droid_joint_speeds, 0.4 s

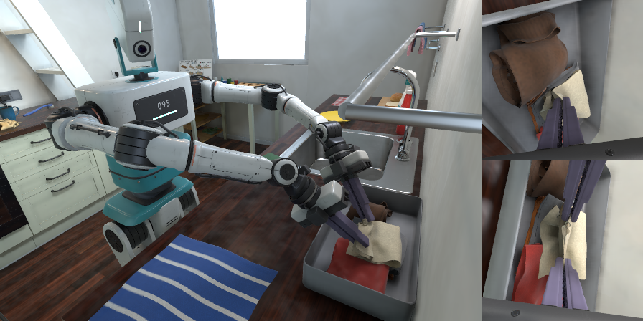R joints 95 6 -119 54 -99 29 145, 755 -2 966, 67 28 -69, 71 3 71, 3. L joints 85 25 -96 59 -86 33 -68, 747 92 969, 59 -44 -68, 76 1 65, 3. Torso joints 396. Base. Camera 823 -566 1444, -52 73 -44, 83 55 -6

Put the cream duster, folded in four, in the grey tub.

[0.01, -0.01, -0.01, 0.00, -0.02, 0.01, 0.04, 0.86, 0.00, 0.00, -0.01, 0.01, -0.02, -0.02, 0.04, 0.86, 0.000, 0.000, 0.000, 0.000]
